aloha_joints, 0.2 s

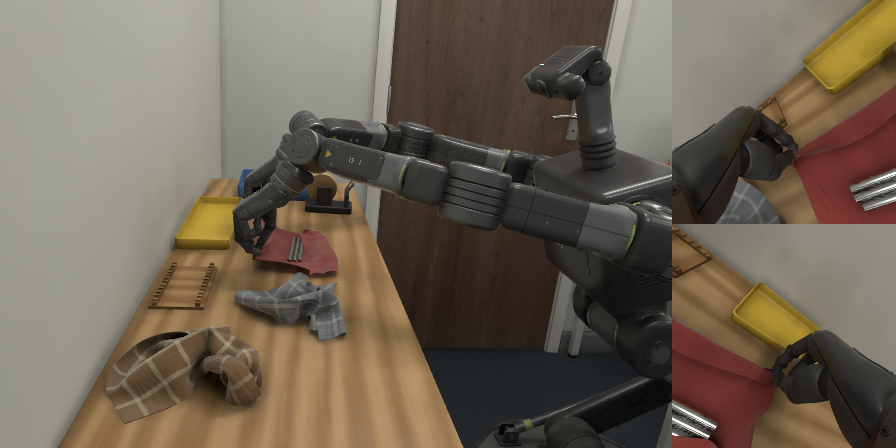R joints 118 28 -92 58 -103 67 -145, 764 -215 846, -3 1 -100, 100 -3 -3, 0, tips 18 47 122, 26 55 125, 3 47 121, -10 43 56, -22 42 51. L joints 120 0 -99 40 82 -66 42, 765 4 847, -3 0 -100, -100 3 3, 0, tips 18 -45 122, 27 -54 126, 5 -43 121, -10 -43 56, -22 -42 51. Torso joints 99. Base. Camera 710 984 1231, -9 -94 -32, -100 8 6
[2.102, -0.008, -1.729, 0.692, 1.428, -1.156, 0.739, 0.00, 0.018, -0.045, 0.122, 0.027, -0.054, 0.126, 0.005, -0.043, 0.121, -0.010, -0.043, 0.056, -0.022, -0.042, 0.051, 2.060, 0.490, -1.598, 1.011, -1.803, 1.174, -2.537, 0.00, 0.018, 0.047, 0.122, 0.026, 0.055, 0.125, 0.003, 0.047, 0.121, -0.010, 0.043, 0.056, -0.022, 0.042, 0.051, 0.099, 0.000, 0.000, 0.000]

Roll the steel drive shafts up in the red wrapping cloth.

[2.083, -0.007, -1.737, 0.692, 1.403, -1.117, 0.754, 0.00, 0.019, -0.072, 0.107, 0.019, -0.034, 0.117, 0.005, -0.036, 0.116, -0.010, -0.043, 0.056, -0.022, -0.041, 0.051, 2.044, 0.484, -1.604, 1.003, -1.828, 1.136, -2.528, 0.00, 0.020, 0.072, 0.108, 0.020, 0.040, 0.118, 0.005, 0.041, 0.117, -0.010, 0.042, 0.057, -0.022, 0.042, 0.051, 0.099, 0.000, 0.000, 0.000]
